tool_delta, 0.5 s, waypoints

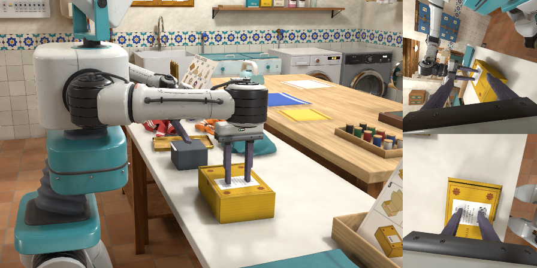R 107 489 1182, 1 100 0, -97 1 -25, 47. L -15 379 1338, 39 33 -86, -49 87 11, 100. Base. Camera 578, 0 29 96, 100 -1 0

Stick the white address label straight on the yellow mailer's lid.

R523519412499500492537 L500500500500500500500 B500500500
